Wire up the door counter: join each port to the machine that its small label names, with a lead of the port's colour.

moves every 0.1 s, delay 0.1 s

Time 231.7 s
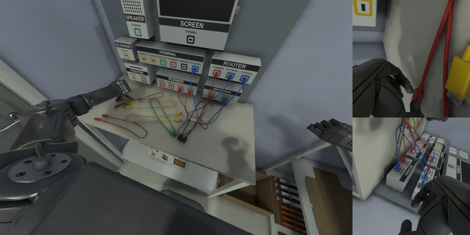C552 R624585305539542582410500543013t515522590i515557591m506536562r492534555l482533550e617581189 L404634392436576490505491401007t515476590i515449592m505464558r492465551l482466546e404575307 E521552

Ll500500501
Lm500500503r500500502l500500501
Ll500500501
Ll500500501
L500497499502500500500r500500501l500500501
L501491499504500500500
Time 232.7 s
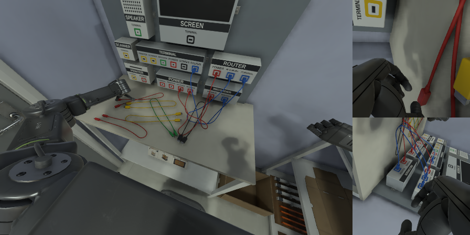C552 R624585305539542582410500543013t515522590i515557591m506536562r492534555l482533550e617581189 L405631392436576495505497400011t515477590i514444592m505464562r492466555l482466549e402574306 E521552

hold
L500499499
hold
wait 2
L500507497500503500500
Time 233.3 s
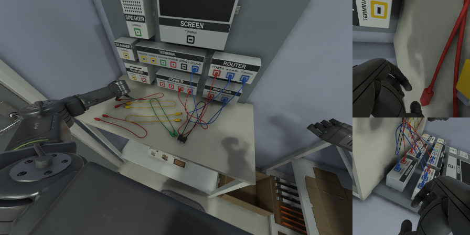C552 R624585305539542582410500543013t515522590i515557591m506536562r492534555l482533550e617581189 L405631392436577497505500400011t515477590i514444592m505464562r492466555l482467550e401573305 E521552

L501513496500504500500
L501517496500504500500
L500514497
L500509498
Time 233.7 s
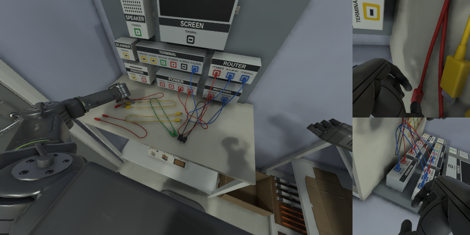C552 R624585305539542582410500543013t515522590i515557591m506536562r492534555l482533550e617581189 L405635391436577499501500400011t515477590i514444592m505464562r492466555l482467550e401574305 E521552

L500504499
hold
hold
Lt500497500i500503500
Lt500495500i501505500
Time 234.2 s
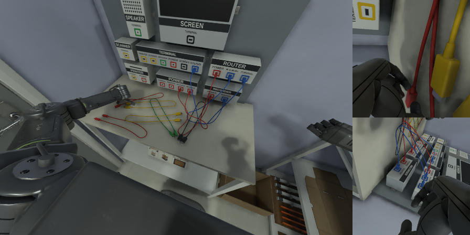C552 R624585305539542582410500543013t515522590i515557591m506536562r492534555l482533550e617581189 L405636391436577500501500400011t514477590i514444592m505464562r492466555l482467550e401575305 E521552

hold
Li501505500
Li500505500
Lt500499500i500505500
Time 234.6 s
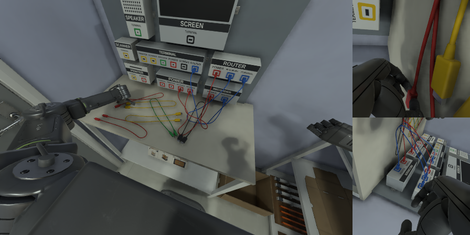C552 R624585305539542582410500543013t515522590i515557591m506536562r492534555l482533550e617581189 L405636391436577500501500400004t515473590i515449592m505464562r492466555l482467550e401575305 E521552

Lt500502500i500501500
Lt501492495i502509494m500500499r500500499l500500499
Lt503481488i504517487m500500497r500500497l500500498
Lt504475483i506521482
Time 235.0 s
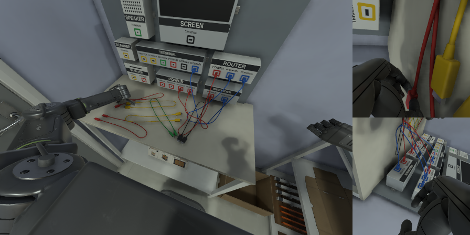C552 R624585305539542582410500543013t515522590i515557591m506536562r492534555l482533550e617581189 L405636391436577500501500400002t515473589i515452591m505464562r492466555l482467549e401575305 E521552

L500500499t503476484i505521483m500500497l501500498
Lt504475483i506523482m500500497r500500498l501500498
Lr500500498
Lm500500497r500500498l500500498
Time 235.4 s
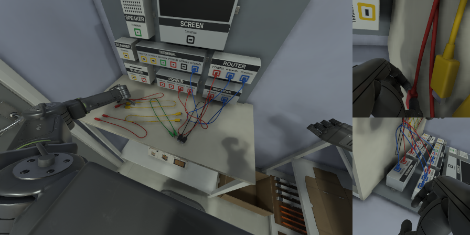C552 R624585305539542582410500543013t515522590i515557591m506536562r492534555l482533550e617581189 L405636391436577500501500400002t515472590i515451591m505464558r492467552l483467547e401575305 E521552

hold
Lm500500497r500500498l500500498
L500498500e500496501
L501486500500502500500
L504471500500505500500i506524480m500499499r500499498l500499499
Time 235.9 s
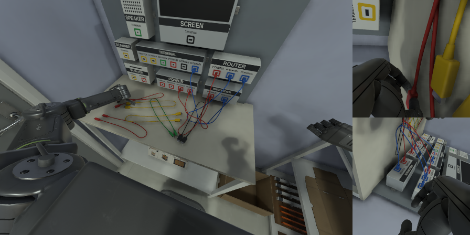C552 R624585305539542582410500543013t515522590i515557591m506536562r492534555l482533550e617581189 L405636391436577500501500400001t515471590i515451592m506464554r492467549l482467544e401575305 E521552

L513457499500514500500t502479485i505521484m500499499
L524450499500523500500t501483489i504517488m500499498r500499498l500499499
L534452498500529500500t501487492i503513491l500499499
L541458496500532500500t501484490i504516489m500499499r499499499
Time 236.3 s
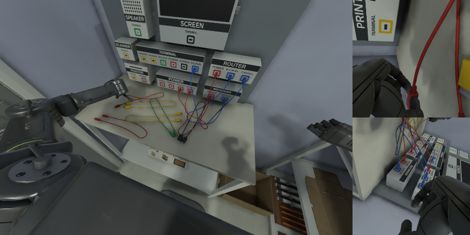C552 R624585305539542582410500543013t515522590i515557591m506536562r492534555l482533550e617581189 L409624391436577509487500401002t516472590i515452592m505463553r492466548l482466543e396569302 E521552

L549473491500533500500t501482488i504518487
L555485486500533500500t502479486i505520485r499499500
L560494482500533500500t502477484i505522482m500500501r500499500
L563498481500534500500t503475482i506523480
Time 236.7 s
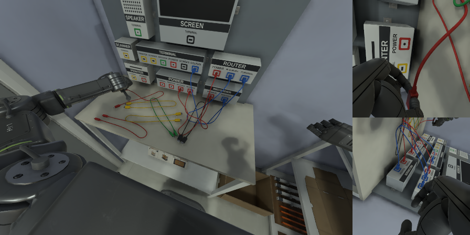C552 R624585305539542582410500543013t515522590i515557591m506536562r492534555l482533550e617581189 L426613390444576532450500413002t515472590i515452592m505462552r491465547l482465543e392564299 E521552

L563499480500534500500
L563500480500534499500r500499500
L563500480500534499500e506500508
L563500482500534499500e510502512
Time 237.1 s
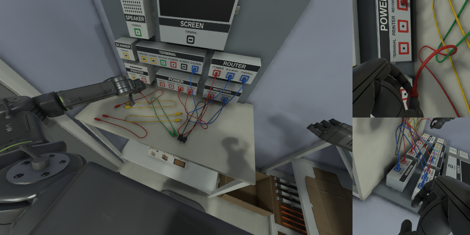C552 R624585305539542582410500543013t515522590i515557591m506536562r492534555l482533550e617581189 L448613384461576552420499440002t515472590i515452592m505462553r492464547l482465543e392564299 E521552

L562501485500534499500
L559502489500534499500
L552507501499534500500
L544510515500533500500
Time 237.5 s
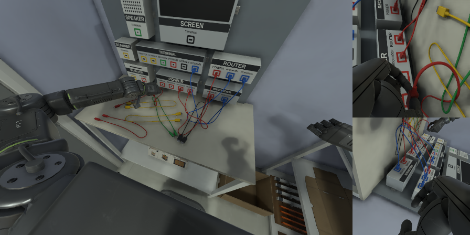C552 R624585305539542582410500543013t515522590i515557591m506536562r492534555l482533550e617581189 L471613379485576563403499477002t515471590i515452592m505462553r492464547l482465543e396565303 E521552

L534514532500532500500
L527516543501531499500
L520515543501527498500
L516512535501523498500
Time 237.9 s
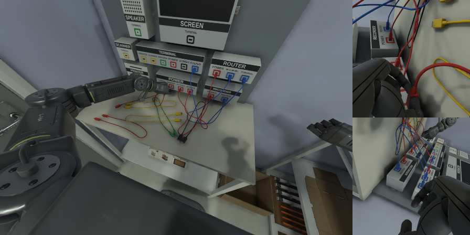C552 R624585305539542582410500543013t515522590i515557591m506536562r492534555l482533550e617581189 L484618389508577563401498515002t515471591i515452592m505462553r492464547l482465543e408568313 E521552

L510508521501515499500
hold
L501501501500502500500
Lt502478485i505521483
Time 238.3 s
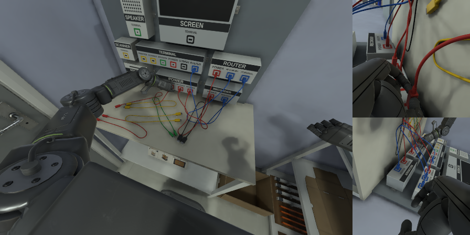C552 R624585305539542582410500543013t515522590i515557591m506536562r492534555l482533550e617581189 L489622398523576560407500536002t515471591i515452592m505462553r492464547l482465543e421575319 E521552

Lt501482488i504518487m500500499r500499499l500499499
Lt501487492i503514491m500500498r500499498
L501499502t500488493i502512492m500500499r500500499
L503498505
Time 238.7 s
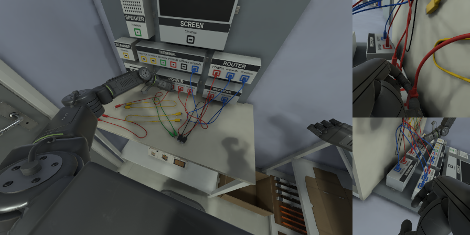C552 R624585305539542582410500543013t515522590i515557591m506536562r492534555l482533550e617581189 L489622398523576560407500536002t515472590i515452592m505462552r492463546l482464542e421575319 E521552

L503498506
L502499505
L502499504
L501499504
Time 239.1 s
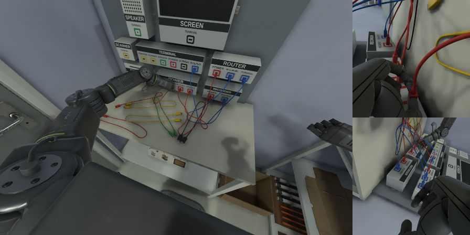C552 R624585305539542582410500543013t515522590i515557591m506536562r492534555l482533550e617581189 L490621400523577560407500536002t514471590i519452592m505462551r492463546l482464542e424575320 E521552

L501499504500502500500t502489494m500500501r500500501l500501501
L500499504t503487494i500513492
L501499503500502499500t503485492i500516490
L500500503t503482490i502518487
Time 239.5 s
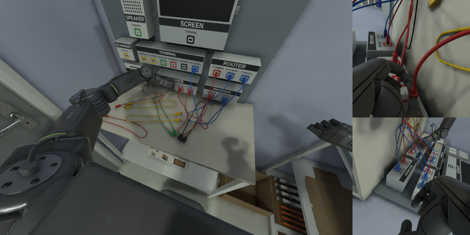C552 R624585305539542582410500543013t515522590i515557591m506536562r492534555l482533550e617581190 L491621402524577559407500538002t515472590i518452592m505462552r492464547l481465542e426575322 E521552

Lt503479487i505520484
Lt502477485i505522482
Lt503475483i506523480
hold
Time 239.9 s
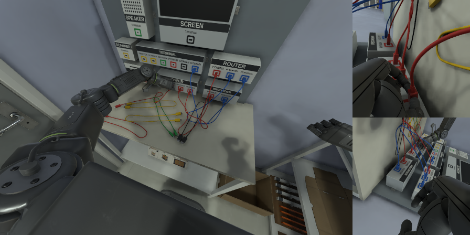C552 R624585305539542582410500543013t515522590i515557591m506536562r492534555l482533550e617581190 L491621402525576559408501539003t516472590i515452592m505462552r492463547l481465543e427575322 E521552

L499499501
L499498501
L499497501
L499496501
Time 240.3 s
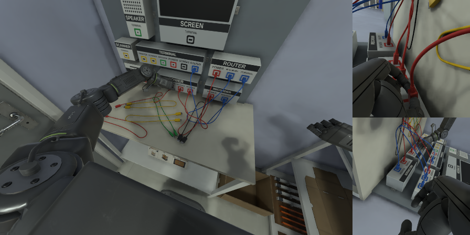C552 R624585305539542582410500543013t515522590i515557591m506536562r492534555l482533550e617581190 L491621402525576559408501539002t516472590i515451592m505462552r492463547l481465543e427575322 E521552

L498496501
L498496501
L498496501
L499497500501500499500t502477483i506523481
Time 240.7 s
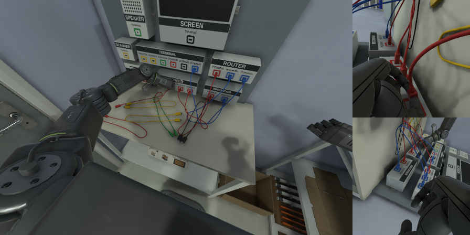C552 R624585305539542582410500543013t515522590i515557591m506536562r492534555l482533550e617581189 L491620402525577559408501539002t516471590i515451592m505462552r492463547l481465543e426575322 E521552

L499499500505499498500
L499502499511499496500t502476482i506523480
L500504499514499495500
L500505500515499494500i506524479e489512490
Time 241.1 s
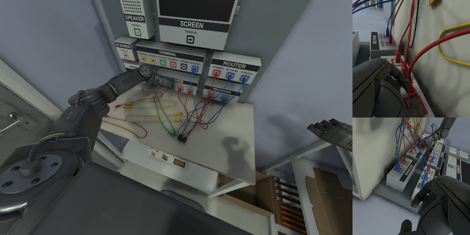C552 R624585305539542582410500543013t515522590i515557591m506536562r492534555l482533550e617581189 L491620402526573563407500538002t516471590i515451592m505462552r492463547l481465543e424576320 E521552

L500504501511499496500t501479486i505521483l500499500
L501502502t501480487i505520484
Lt501478485i505522482
Lt502476482i506524479
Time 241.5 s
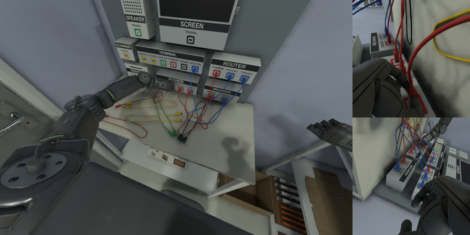C552 R624585305539542582410500543013t515522590i515557591m506536562r492534555l482533550e617581190 L491621403529562573407500537002t516471590i515451592m505462552r492463547l481465542e421579318 E521552

hold
hold
L500500503
L501500504
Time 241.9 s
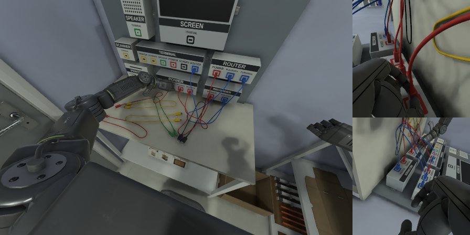C552 R624586305539542582410500543013t515522590i515557591m506536562r492534555l482533550e617581190 L491621403529562573407500537002t516471590i515451592m505462552r492463547l481464542e421579318 E521552

L501500505
L501501506
L501501507
L502501507
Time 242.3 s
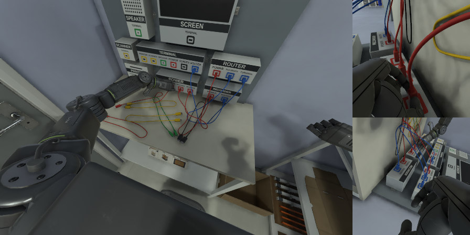C552 R624585305539542582410500543013t515522590i515557591m506536562r492534555l482533550e617581190 L492621404529562573407500537002t516471590i515451592m505462552r492463547l481464542e422579319 E521552

L502500508
L502500507
hold
hold
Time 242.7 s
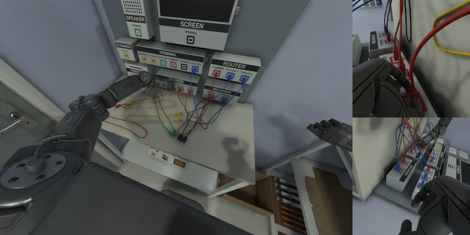C552 R624585305539542582410500543013t515522590i515557591m506536562r492534555l482533550e618581190 L492621405529562573407500537002t517471590i516451591m505462552r492463547l481464542e424580319 E521552

hold
L500499502
L499499499
L499499498
L499499498
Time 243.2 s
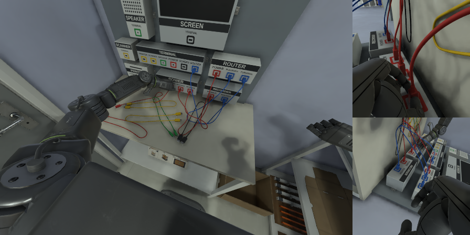C552 R624586305539542582410500543013t515522590i515557591m506536562r492534555l482533550e617581190 L492621404529561573407500537002t517471590i516451592m505462552r492463547l481464542e423579319 E521552

L499499498
hold
Lt502477483i506523481
Lt501481487i505519486m500500499r499500499
Lt500485491i503516490l500500499
Lt500486491i503515490
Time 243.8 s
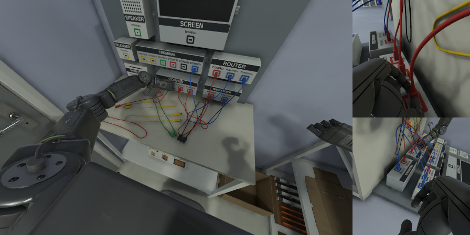C552 R624586305539542582410500543013t515522590i515557591m506536562r492534555l482533550e617581189 L491621404529562573407500537002t517471590i515451592m505462552r491463547l481464542e422579318 E521552

Lt500487492
L498499498t499489493i502513492l501500500
L498499497t500487493i502514491m500500501l501500501
Lt500489494i502513492
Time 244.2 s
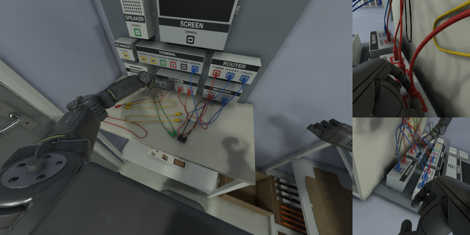C552 R624586305539542582410500543013t515522590i515557591m506536562r492534555l482533550e617581189 L491621404529562573407500537002t516471590i516451592m505462551r491464546l481464542e422579318 E521552

Lt501486492i502515490r500500501
Lt502483490i503517488
Lt503481488i505519485
Lt503478485i505521482
Lt502488494i503512493
Lt500501500i500501500
Li500499500
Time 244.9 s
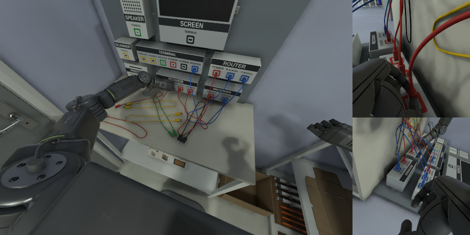C552 R624586305539542582410500543013t515522590i515557591m506536562r492534555l482533550e617581189 L491621403529562573407500537002t515471590i515451592m505462552r491464547l481464543e422579318 E521552

Lt500502500i500498500
Lt500502500i500498500
Lt500503500i500497500
Lt500504500i500494499m500501504r500502502l500502502
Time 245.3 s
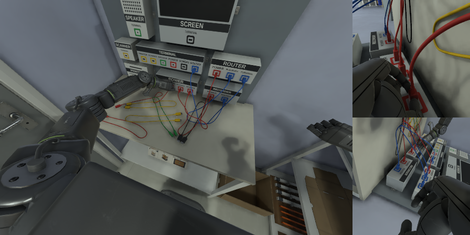C552 R624586305539542582410500543013t515522590i515557591m506536562r492534555l482533550e617581189 L491621403529562573407500537005t515473590i515449593m505462552r491464547l481464543e422579318 E521552

Li500495499m500501505r500501503l500501502
Lm500500505r500501504l500501503
Li500500499m500500505
Lm500500504r501502503l501501504
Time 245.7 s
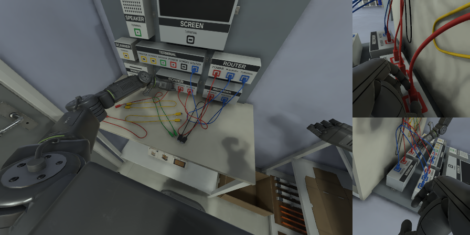C552 R624586305539542582410500543013t515522590i515557591m506536562r492534555l482533550e617581189 L491621403529562573407500537011t515477590i515444592m505463557r491465550l481466545e422579318 E521552

Lm500501504r501502503l501501504
L498495496r500501504
L496487491r500500502
L493480483l500500501
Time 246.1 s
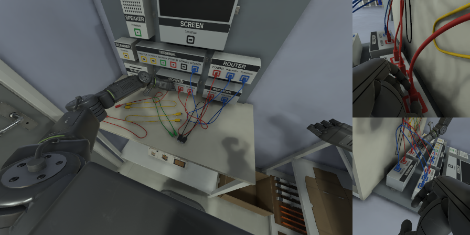C552 R624586305539542582410500543013t515522590i515557591m506536562r492534555l482533550e617581189 L491621403529562573407500537011t515477590i515444591m505463562r492467554l482467549e421579318 E521552

L489476473r500500501
L480478465500497499500
L468483462499490500500e452474474
L468490468498488499500e459475475
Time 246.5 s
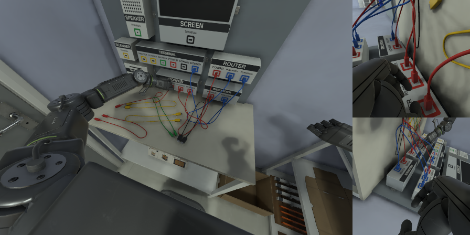C552 R624586305539542582410500543013t515522590i515557591m506536562r492534555l482533550e617581189 L488613395528561574407500536011t515477590i515444591m505464562r492467555l482467550e411574313 E521552

L478494480
hold
hold
hold
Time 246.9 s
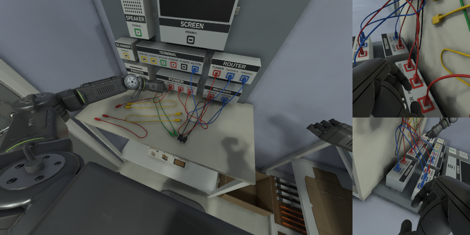C552 R624585305539542582410500543013t515522590i515557591m506536562r492534555l482533550e617581190 L479611387521562575403501526011t515477590i515444591m505464562r492467556l482467550e401568307 E521552

hold
hold
hold
Le501507499
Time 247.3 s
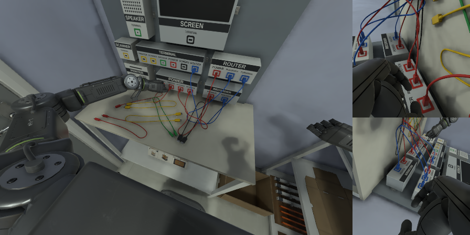C552 R624586305539542582410500543013t515522590i515557591m506536562r492534555l482533550e617581189 L479611387521563575403501526011t515477590i515444591m505464562r492467556l482467550e400568307 E521552

Le502518496
L500500499e504525495
L500500499e505528493
Le507530493
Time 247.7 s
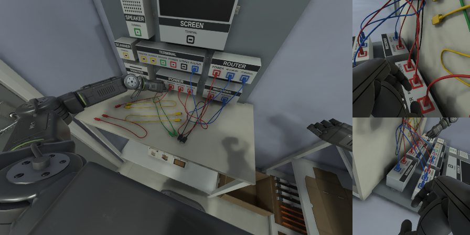C552 R624585305539542582410500543013t515522590i515557591m506536562r492534555l482533550e617581189 L479611387521563575403501526011t515477590i515444591m505464562r492467556l482467550e401572306 E521552

Le510533492
Le513535492
Le517537491
Le521539491
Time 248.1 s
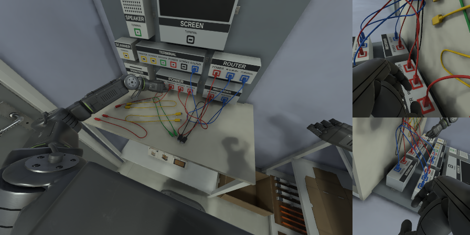C552 R624585305539542582410500543013t515522590i515557591m506536562r492534555l482533550e617581189 L479611387521563575404501526011t515477590i515444591m505464562r492467556l482467550e404583303 E521552

Le525539491
Le521530494
hold
hold
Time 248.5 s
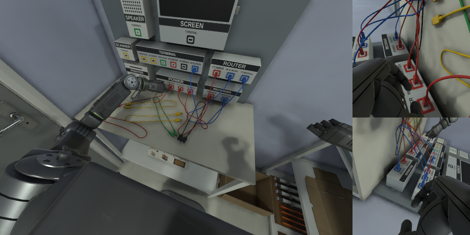C552 R624585305539542582410500543013t515522590i515557591m506536562r492534555l482533550e617581189 L479611387521563575404501526011t515477590i515444591m505464562r492467556l482467550e411596300 E521552

hold
L496499498500498500500
L480501493499489501500
L462503486498480501500
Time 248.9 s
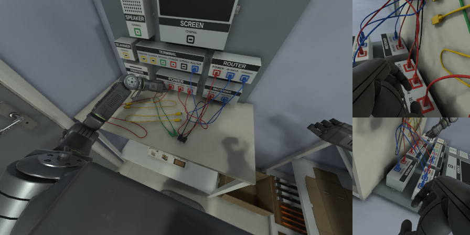C552 R624585305539542582410500543013t515522590i515557591m506536562r492534555l482533550e617581189 L479611387521563575403501525011t515477590i515444591m505464562r492467556l482467550e412597300 E521552

L449503481497473501500e465495465
L444503479497471500500e469497462
L443503479497470500500e475500461
L443504479496470500500e481504461
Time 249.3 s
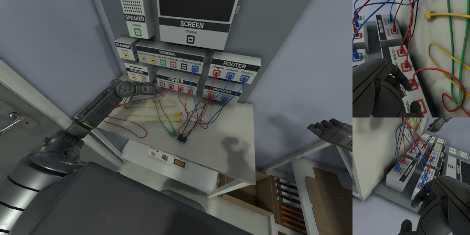C552 R624585305539542582410500543013t515522590i515557591m506536562r492534555l482533550e617581189 L463612382499565576400501498011t515477590i515444591m505464562r492467556l482467550e401596289 E521552

L443504479496470500500
L442504480496469499500
L441504480497469499500
L441505479497469499500
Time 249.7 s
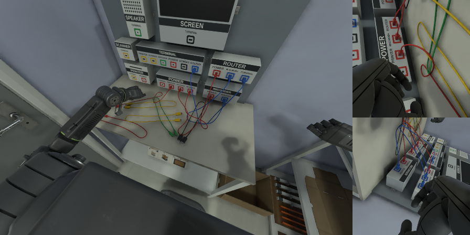C552 R624585305539542582410500543013t515522590i515557591m506536562r492534555l482533550e617581189 L443614375474569568407501463011t515477590i515444591m505464562r492467556l482467550e396598276 E521552

L441505478497469499500
L442505479497469498500
L442506479497469498500e512518477
L443509479497469498500
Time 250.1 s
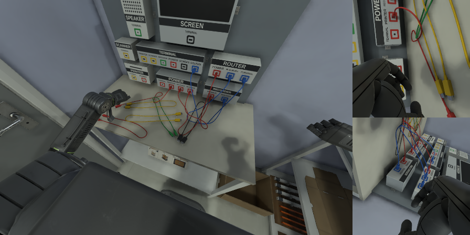C552 R624585305539542582410500543013t515522590i515557591m506536562r492534555l482533550e617581190 L422615367453572552426501432011t515477590i515444591m505464562r492467556l482467550e397603264 E521552

L447518481497469498500
L454526483498470497500
L464530487498474497500
L475528490498479498500
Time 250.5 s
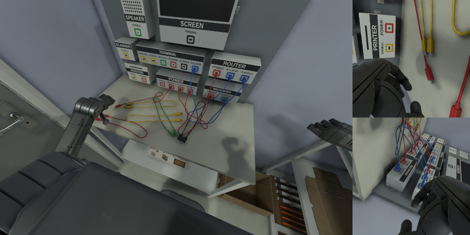C552 R624585305539542582410500543013t515522590i515557591m506536562r492534555l482533550e618581190 L403621360441575530456501410011t515477590i515444591m505464562r492467556l482467550e402609258 E521552

L486519494499487499500
L494510497
hold
hold
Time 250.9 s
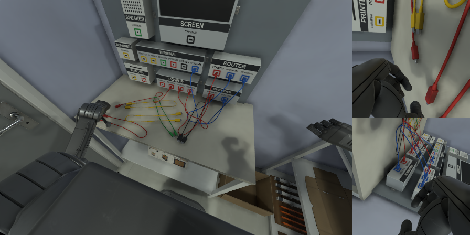C552 R624585305539542582410500543013t515522590i515557591m506536562r492534555l482533550e618581190 L396628357438576518473501404011t515477590i515444591m505464562r492467556l482467550e407613257 E521552

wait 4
L500500500
hold
hold
hold
L499508499499499500500
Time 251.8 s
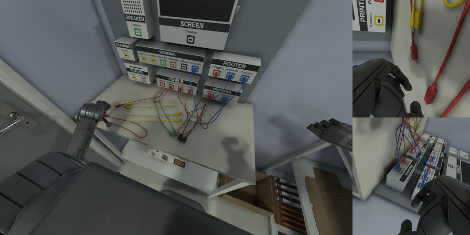C552 R624585305539542582410500543013t515522590i515557591m506536562r492534555l482533550e618581190 L396628357438576518473500404011t515477590i515444591m505464562r492467556l482467550e407613257 E521552

L499516499
L500519499
L500516499
L500512499
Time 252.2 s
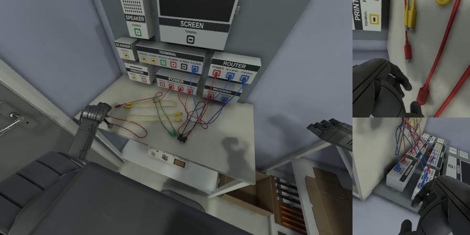C552 R624585305539542582410500543013t515522590i515557591m506536562r492534555l482533550e618581190 L396633357438577516474500403011t515477590i515444591m505464562r492467556l482467550e408614257 E521552

L499510498
hold
L499503499
hold
